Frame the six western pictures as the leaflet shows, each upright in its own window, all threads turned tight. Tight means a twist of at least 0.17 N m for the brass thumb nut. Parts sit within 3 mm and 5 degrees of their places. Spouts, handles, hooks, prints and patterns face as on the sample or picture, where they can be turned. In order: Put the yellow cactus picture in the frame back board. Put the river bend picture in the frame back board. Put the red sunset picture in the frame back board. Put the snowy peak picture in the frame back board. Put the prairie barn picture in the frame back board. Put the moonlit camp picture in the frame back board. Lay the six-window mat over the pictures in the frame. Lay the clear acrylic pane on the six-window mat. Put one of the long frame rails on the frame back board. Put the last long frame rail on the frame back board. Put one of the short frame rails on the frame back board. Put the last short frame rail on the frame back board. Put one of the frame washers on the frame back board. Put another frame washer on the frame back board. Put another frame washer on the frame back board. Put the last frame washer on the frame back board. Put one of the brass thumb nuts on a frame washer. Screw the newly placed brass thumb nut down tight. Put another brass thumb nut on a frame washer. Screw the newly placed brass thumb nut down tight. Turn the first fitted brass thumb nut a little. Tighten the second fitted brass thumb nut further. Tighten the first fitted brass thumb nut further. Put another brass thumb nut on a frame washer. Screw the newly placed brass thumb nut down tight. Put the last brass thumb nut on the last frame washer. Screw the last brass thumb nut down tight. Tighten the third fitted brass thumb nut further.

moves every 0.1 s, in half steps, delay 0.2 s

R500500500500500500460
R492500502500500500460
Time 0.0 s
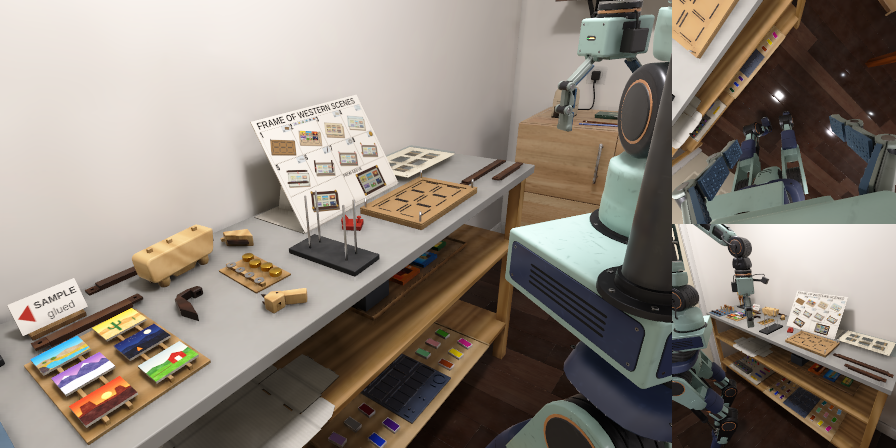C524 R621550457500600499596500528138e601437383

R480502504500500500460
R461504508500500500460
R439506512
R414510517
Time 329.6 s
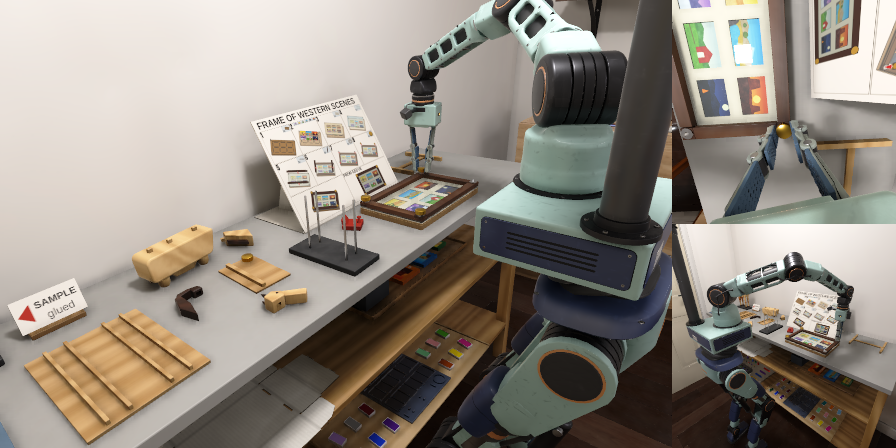C524 R562602580500600499420500559024e599498508

R500500498500618500500
R498500498498618500500
R498500498498620500500e477492498
R498500498498618498500
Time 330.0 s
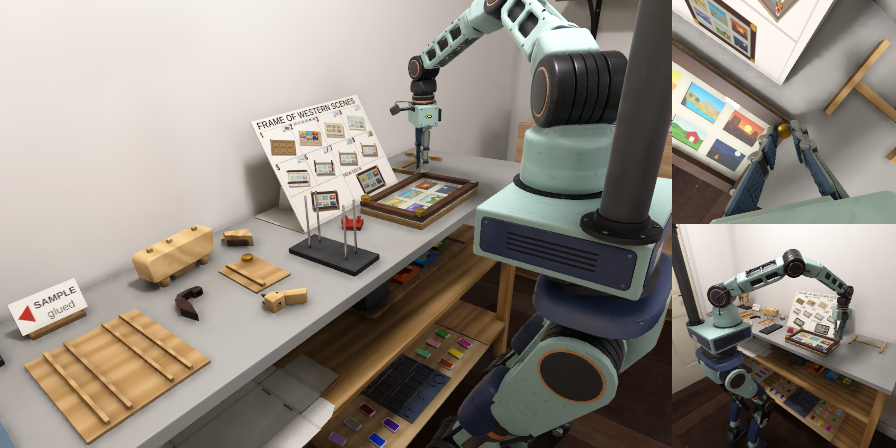C524 R562602580500600499506501600024e592494507

R498500498498618498500
R500500498500618500500
R500500498500618500500
R498500498500620500500
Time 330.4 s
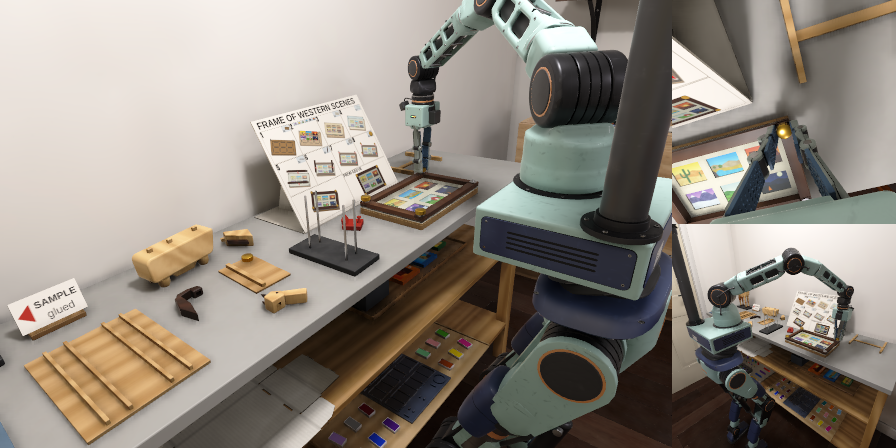C524 R562603580500600499575501566024e588493506

R498500498498618500500e477496496
R498500498498618500500
R498500498500616500500
R498500498500616500500
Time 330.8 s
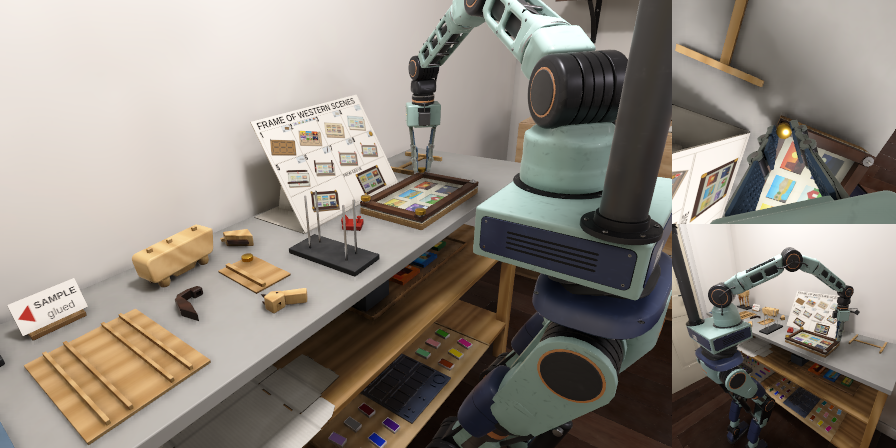C524 R562603580500600499598500482024e582491505

R498500498500618500500
R498500498498620500500
R498500498498620500500
R498500498500616498500e475502495
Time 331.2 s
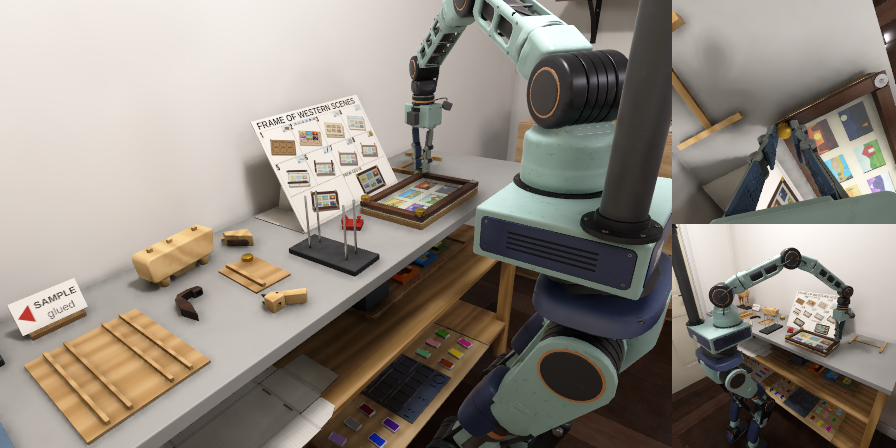C524 R562603579500600499548499412024e576490504

R498500498500616498500
R498500498500616500500
R498500498500606500500
R498500498498582500510
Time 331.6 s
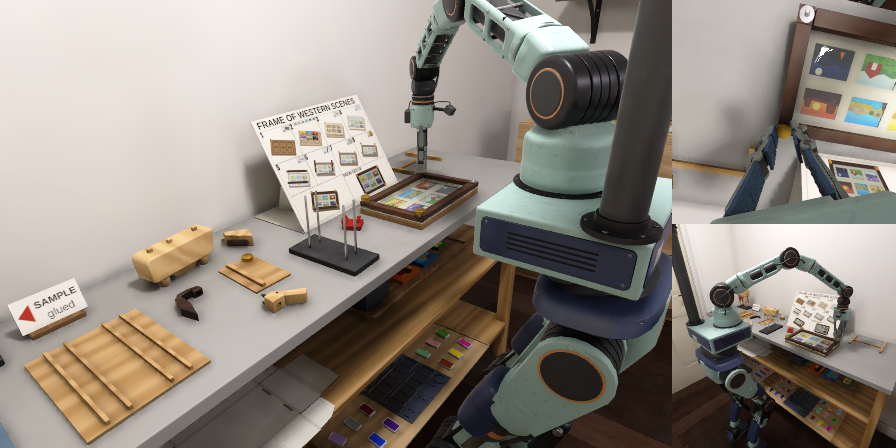C524 R562603579500600499462499408024e570491503

R498500498498514500509
R500500498500446500500
R502500500502404500500
R502500500500386500500
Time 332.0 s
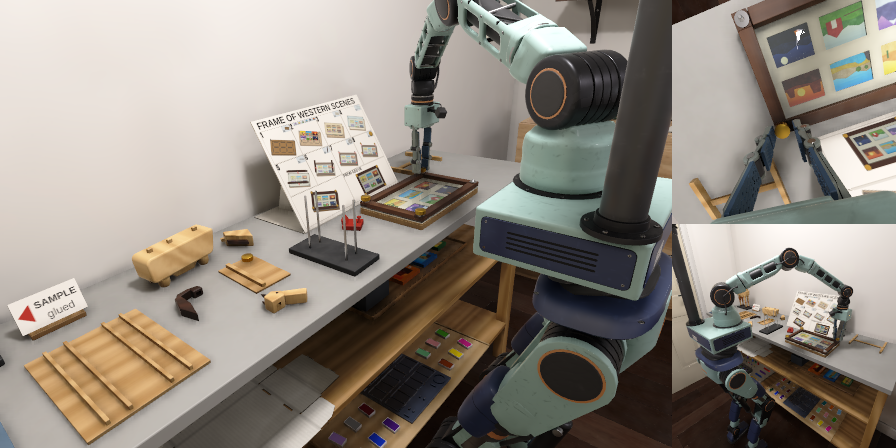C524 R561603579500600499440499420033e567491502

R500500502500384500500
R500500502500382500500
R500500500500382500500e534498506
R502500500500382500500
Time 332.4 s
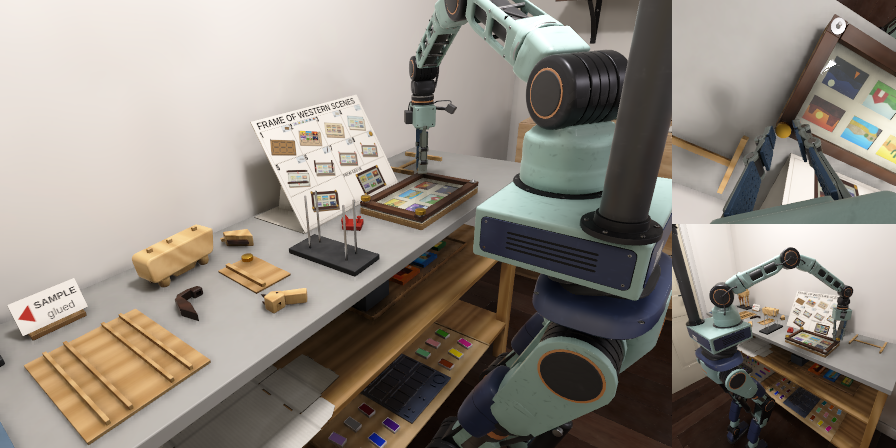C524 R562603579500600499511499401033e571491503

R502500500500382500500
R500500500500382500500
R498500500500382500500
R500500500500382500500
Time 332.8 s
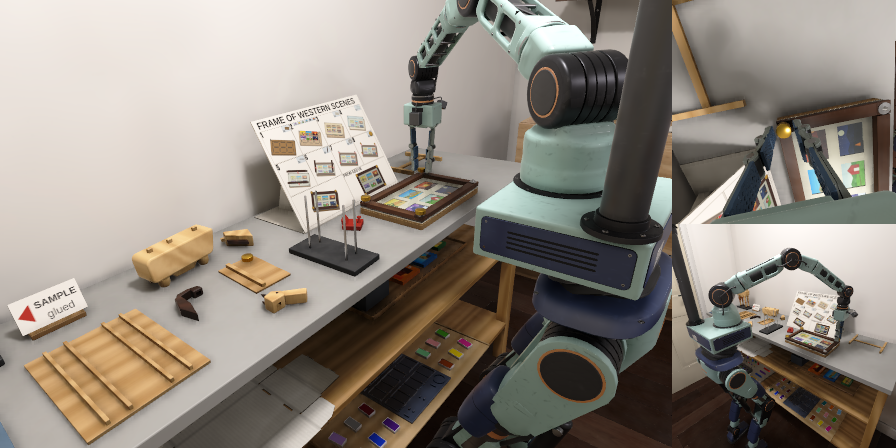C524 R562603579500600499585499447033e578490505

R500500500500382500500
R500500500498384500500e533510504
R500500500498382500500
R502500500500382500500
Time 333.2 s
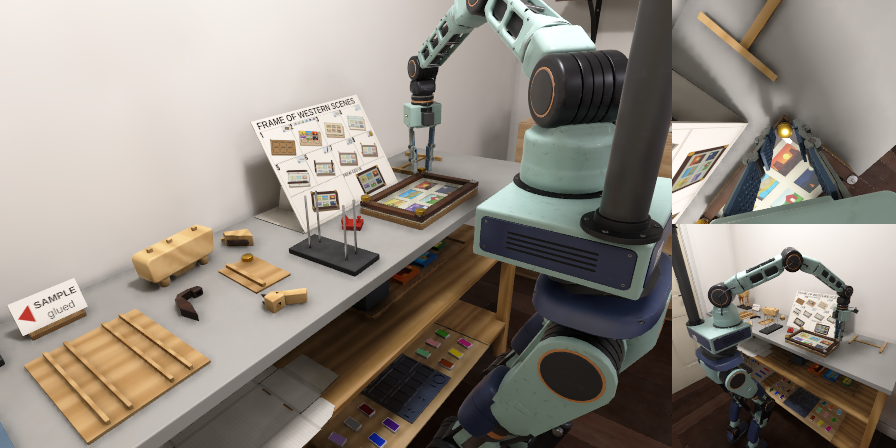C524 R561603579500600499594500533033e583491505

R500500500500382502500
R500500500500382500500
R500502500500382500500
R500502498500382500500e527514505
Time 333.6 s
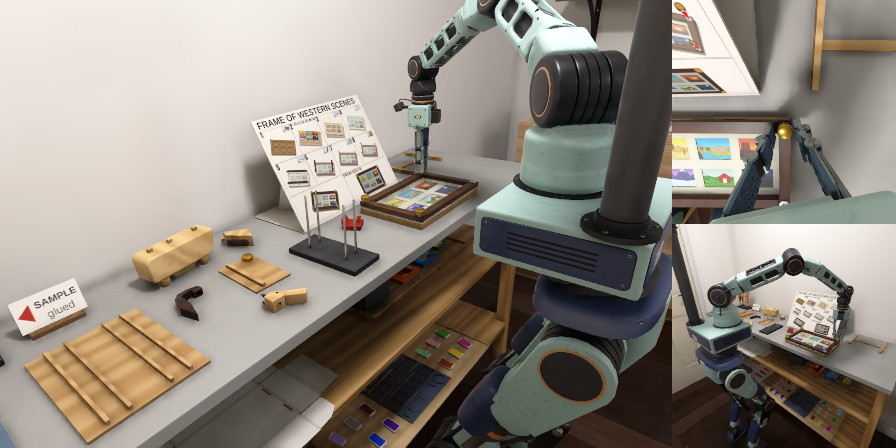C524 R562602580500600499533501594033e590493507

R500500500500382500500
R500500500500382500500
R498500500500384500500
R500500500500384500500
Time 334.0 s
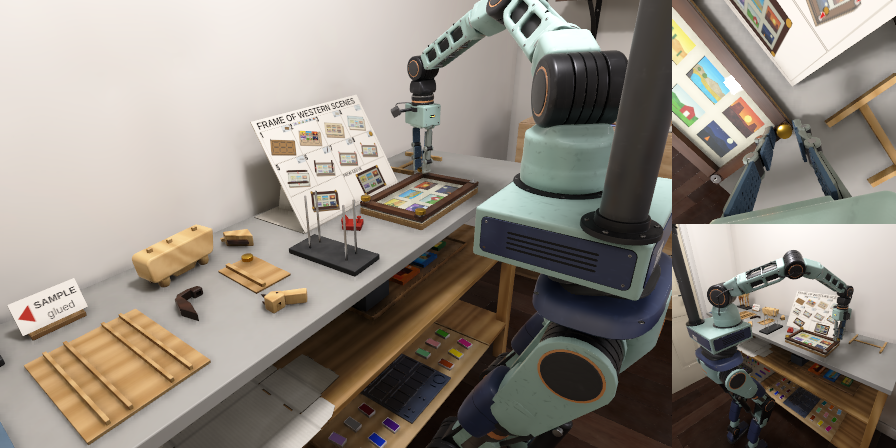C524 R561602580500600499447501585033e595496508

R500500500500394502500e523516504
R500500500500416502467
R500500500500486500500
R500500500500556500500
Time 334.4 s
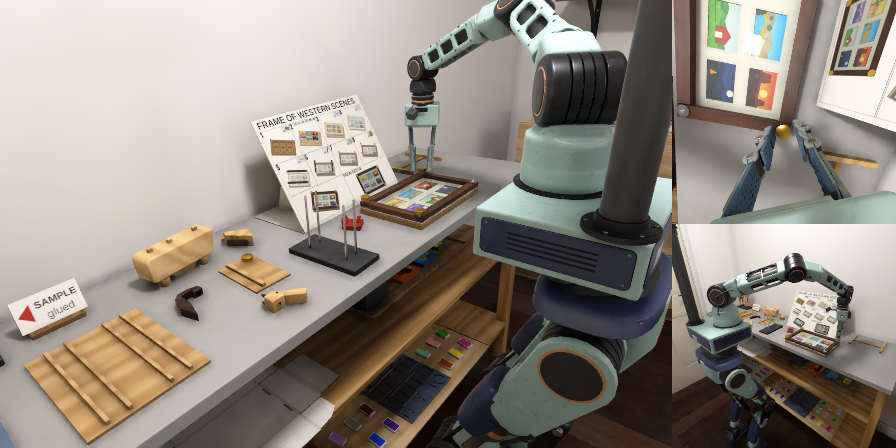C524 R561602580500600499402500519033e600499508

R500500500500598500500
R500500500500614500500e483486497
R500500500500618500500
R500500500500618500500
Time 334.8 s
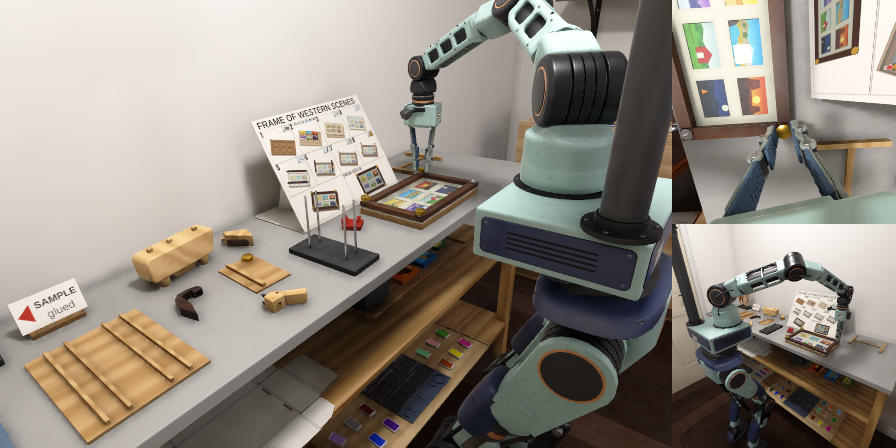C524 R561602580500600499419500559023e598498508

R500500500500618500500
R500500500498618500500
R500500500498616498500e477494496
R500500498498616498500
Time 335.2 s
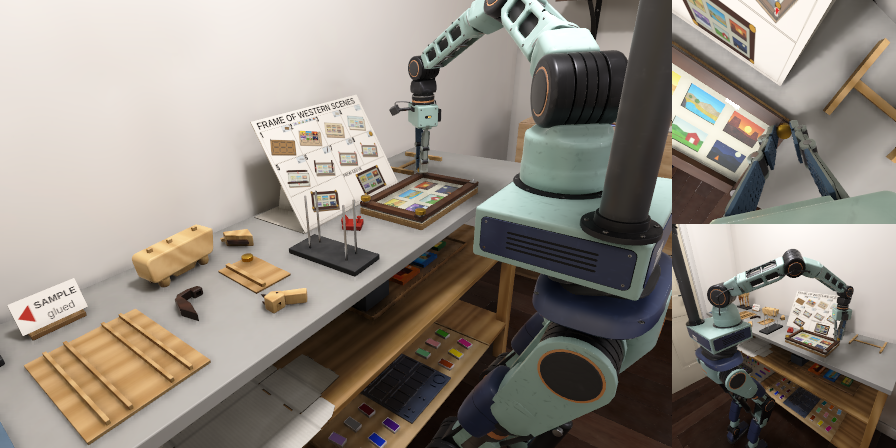C524 R561603580499600500496500600023e594495507

R500500498498618500500
R500500498500620500500
R500500498498616500500
R500500498498616500500
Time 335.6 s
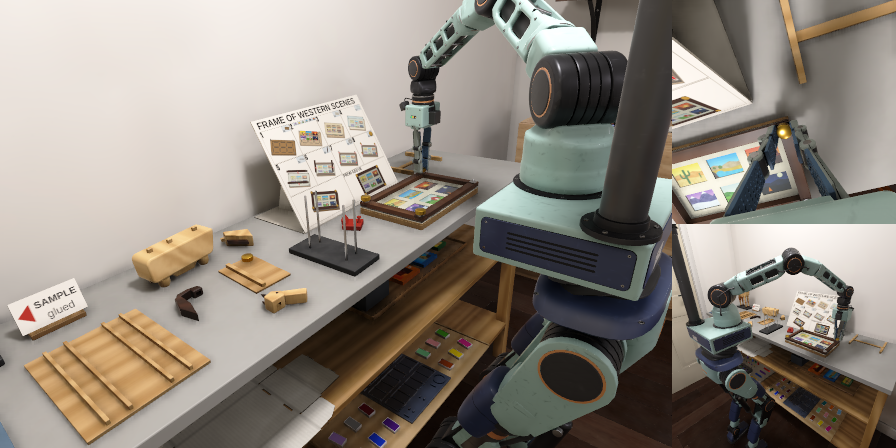C524 R562603580500600500575500566023e588493506

R500500498498618500500
R500500498500616500500e477494496
R498500498500618500500
R498500498498620500500
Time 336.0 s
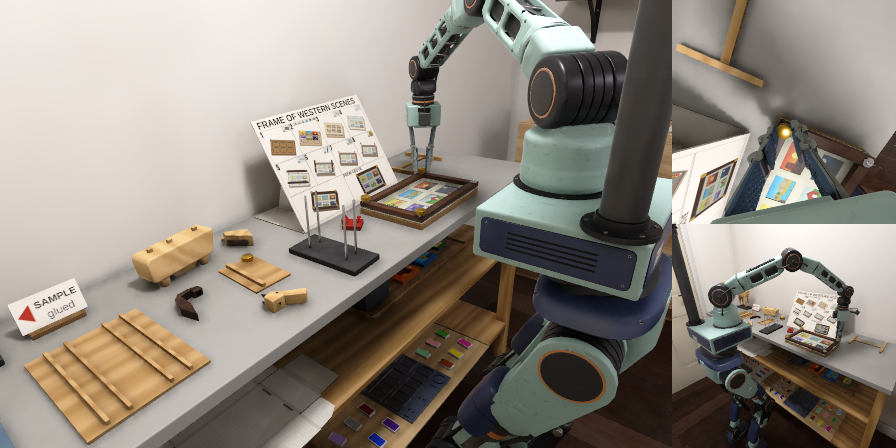C524 R562603580500600499596500473023e581491505

R498500498498618500500
R498500498500614500500
R498500498500586498500
R500500500500486500500
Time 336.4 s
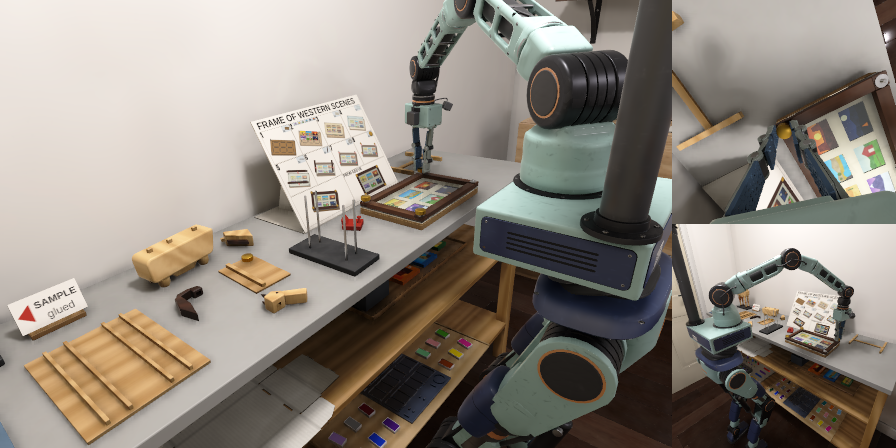C524 R562603580500600499550499413023e576491504

hold
hold
hold
hold
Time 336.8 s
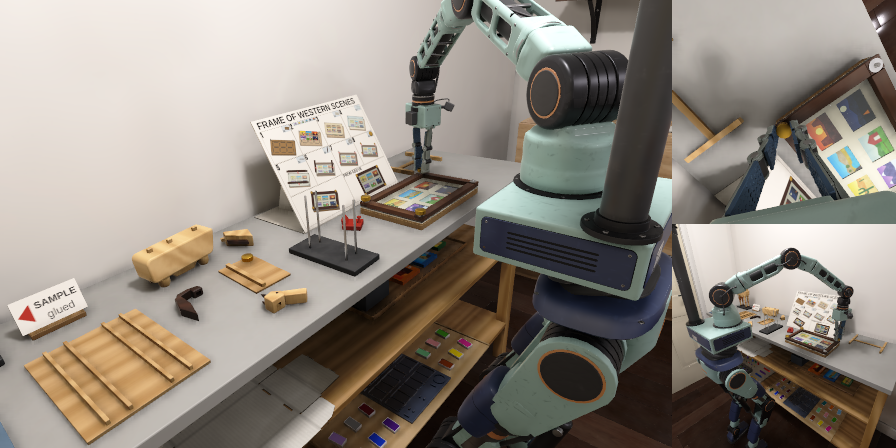C524 R562603579499600499546499411023e575490504

R502500500500472500500
R502500500500444500500
R500500500500422500500
R500500500500412500500
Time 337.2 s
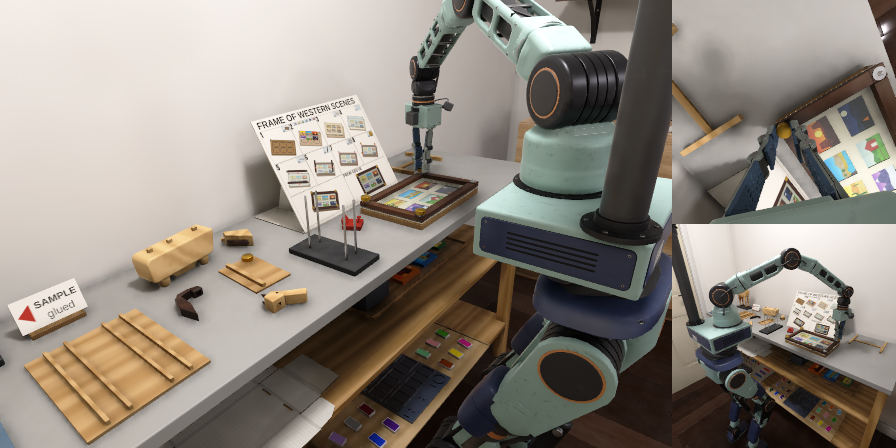C524 R562603579499600499558499418023e575490504

R502500500500406500500
R502500500500406500500
R502500500500418500500
R502500500500434500510
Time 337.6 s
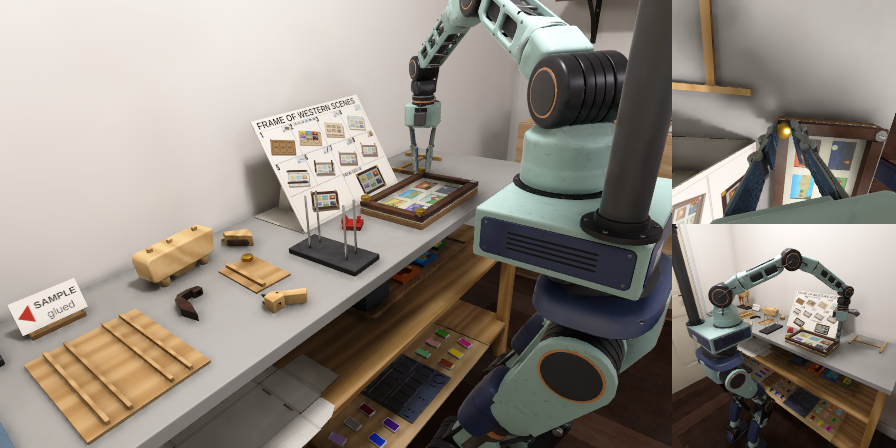C524 R562603579500600499596500471023e579491505

R502500500500462500500
R500500500
hold
R498498500
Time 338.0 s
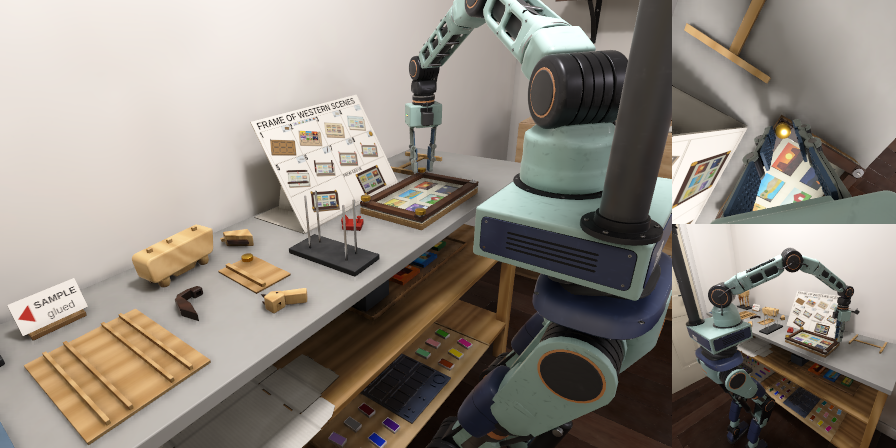C524 R562603579500600499599500511033e583491506

R500486500
R497476496500498500500
R480470481500494500500e502474487
R460474461500490500500
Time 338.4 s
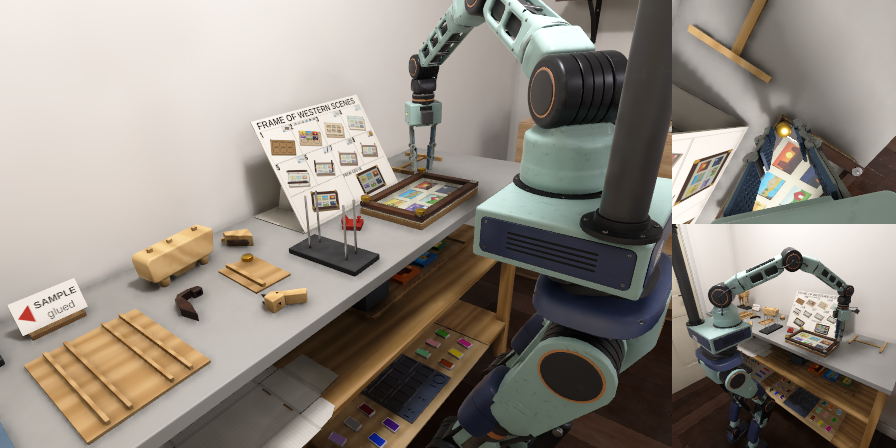C524 R562601579500600499599500511033e582491505

R435480439500482500500
R417490420500476500500
R408494412500472498500
R407492410498472498500
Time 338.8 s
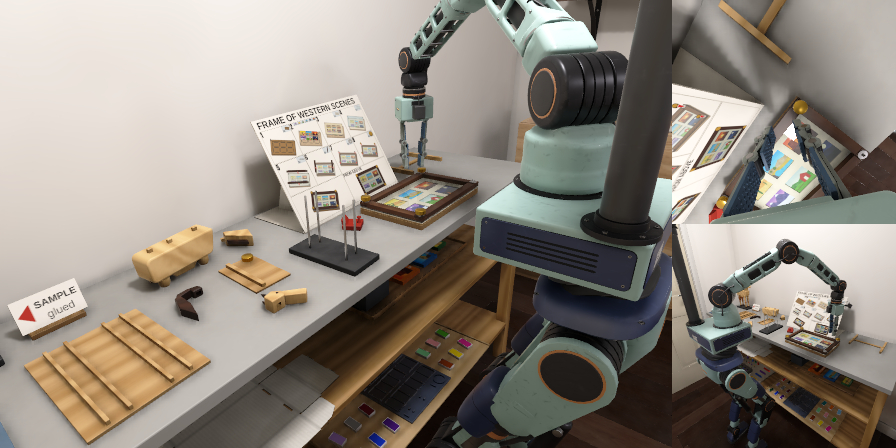C524 R551596569500600499598500521033e581483501

R405494408498472500500
R407496408500472500500
R407496406500472500500e464476470
R407498410498474500500
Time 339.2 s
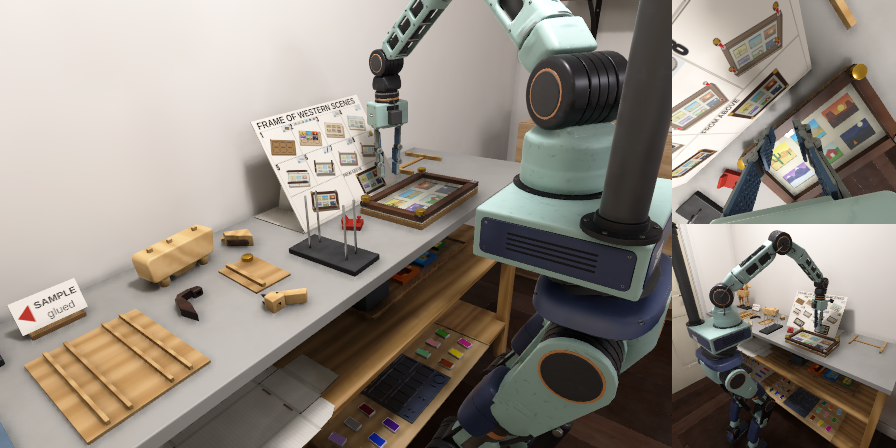C524 R531595549501600499591500542033e572473493

R407500410498474500500
R405502408498472500500
R407502408498472500500
R407506410500472500500
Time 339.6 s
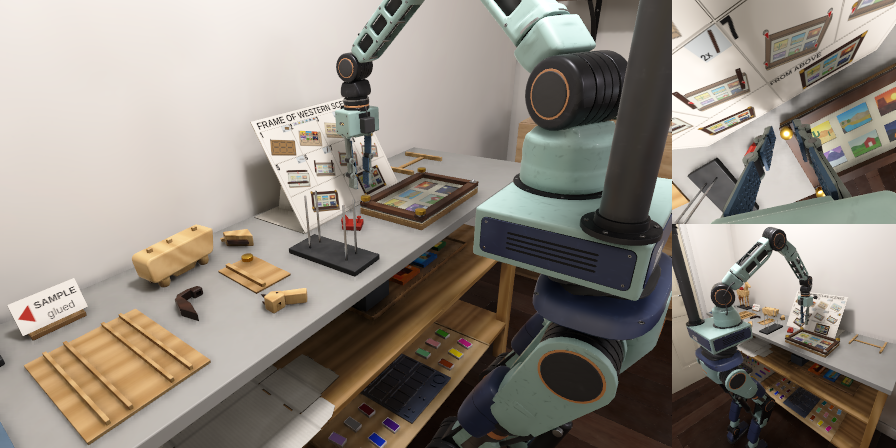C524 R508594527501600499578500562033e560469484

R407508410500472500500
R405510408498472500500
R407510410500474502500e449518479
R407512410500474502500
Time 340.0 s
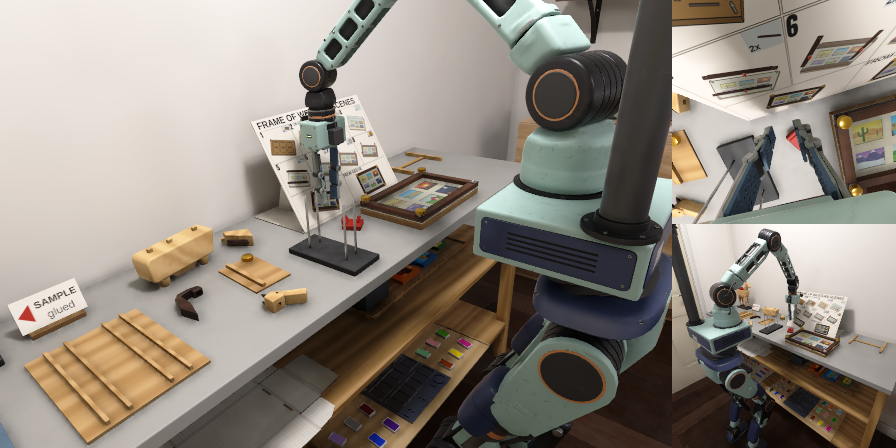C524 R490596509502600499565499576033e550469480

R407514410500472500500
R408516412500472500500
R412518411498474502500
R417518416498476502500
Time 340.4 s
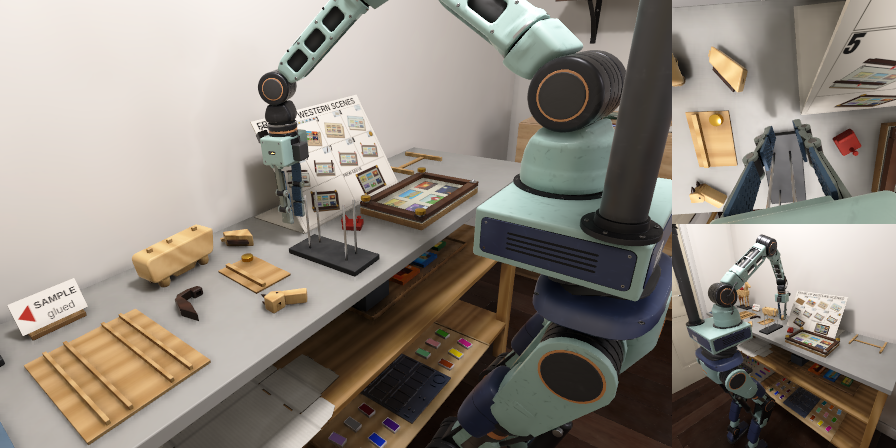C524 R469599490502600500548499588033e538474474

R430516430500478502500
R440514444500482502500
R463510464500488502500
R475506478
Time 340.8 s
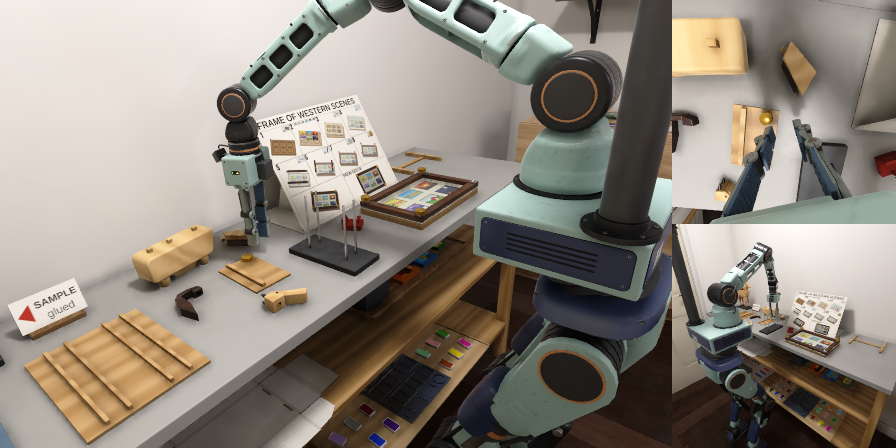C524 R452602473501600500532500595033e525483467

R488502490500498500500
hold
hold
R502500500
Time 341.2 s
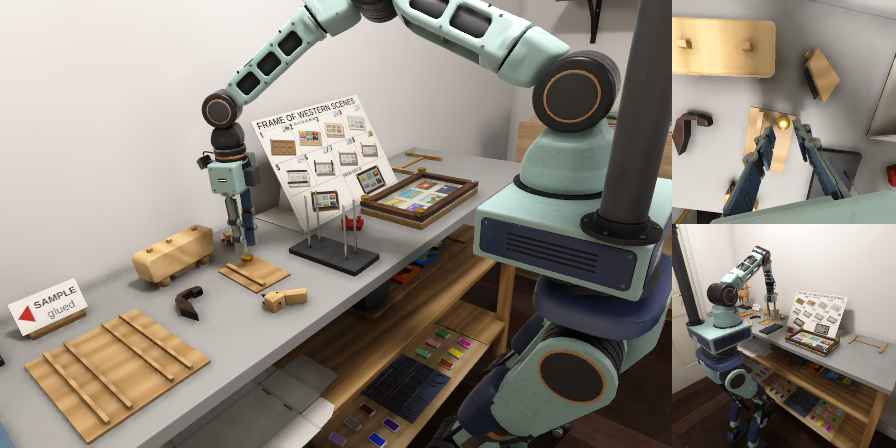C524 R447604469502600500528499596033e521487464

R500502500
R498506500
R498514500
R498522500
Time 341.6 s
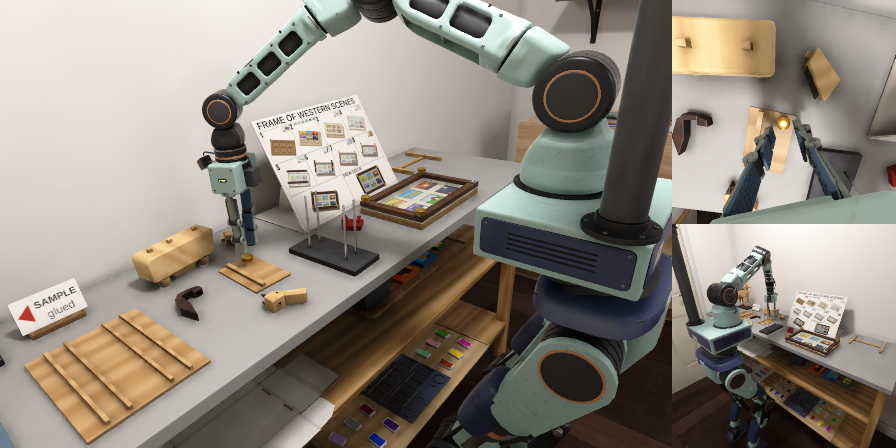C524 R448604469501600500528500596033e521486464

R496528501
R496524501500500502500
R500516500
hold
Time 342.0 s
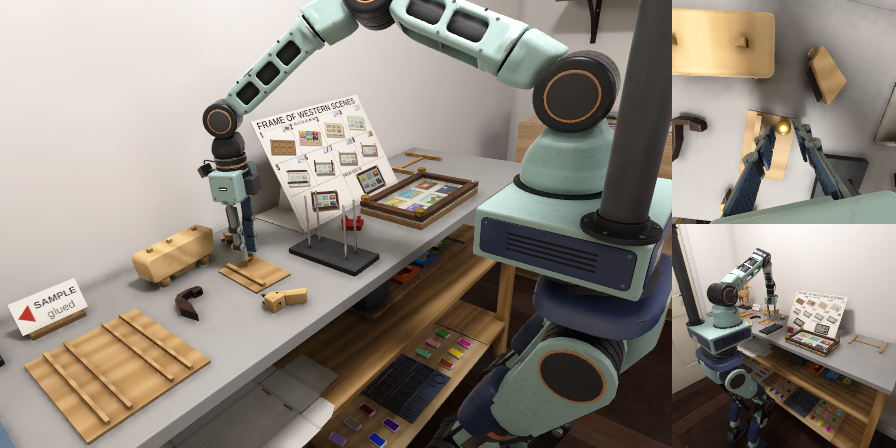C524 R447609469501600500528500596033e519490464

R500502500
hold
R500500500500500500466
hold
hold
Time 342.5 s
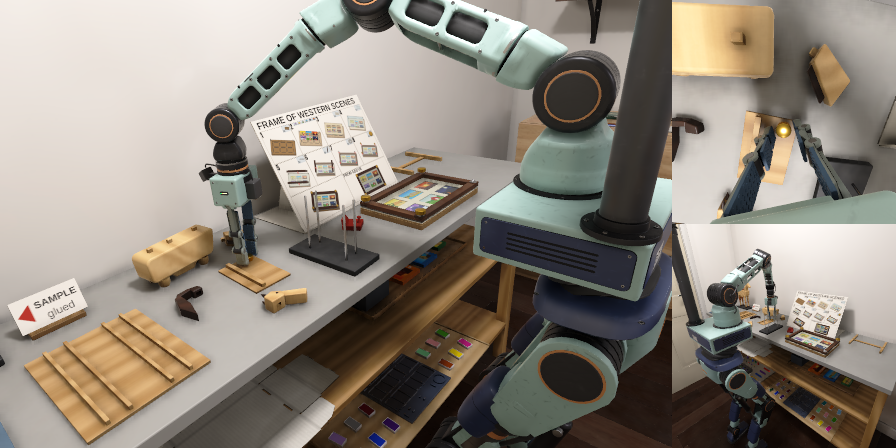C524 R447610469501600500528500596033e519490464

hold
hold
hold
hold
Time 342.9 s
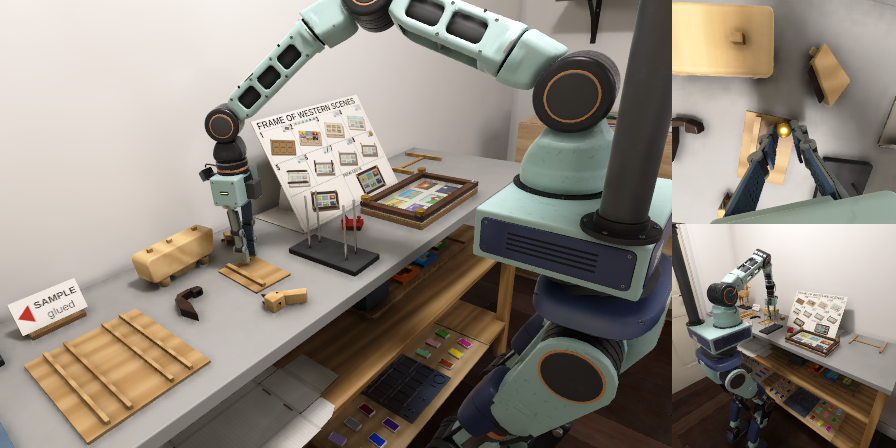C524 R447610469501600500528500596023e519490464

hold
R500488500
R502476502500498500500
R517466513500494500500e521476516
R536464528500488500500
R563468551498480500500
